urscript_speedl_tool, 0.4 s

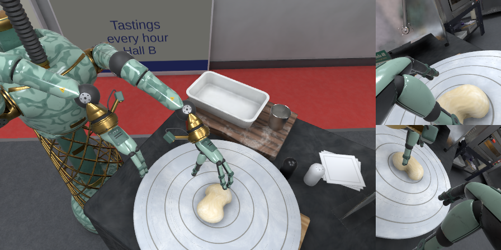R -150 567 370, 0 100 0, 73 0 -68, 81, tips 13 -10 103, 18 89 104, 3 90 105. L 58 629 348, -6 89 -44, -85 19 49, 81, tips 13 11 103, 17 -87 105, 4 -91 105. Camera 775, 0 75 66, 100 0 0

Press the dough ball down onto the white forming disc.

speedl(in_tool([0.000, -0.001, 0.000, 0.00, 0.00, 0.00]), a=5) # right
rq_move(0) # right
set_thumb([0.000, 0.000, 0.000]) # right
set_index([0.000, 0.000, 0.000]) # right
set_middle([0.000, 0.000, 0.000]) # right
speedl(in_tool([0.017, 0.072, -0.087, 0.00, 0.00, 0.00]), a=5) # left
rq_move(0) # left
set_thumb([0.000, 0.000, 0.000]) # left
set_index([0.000, 0.000, 0.000]) # left
set_middle([0.000, 0.000, 0.000]) # left
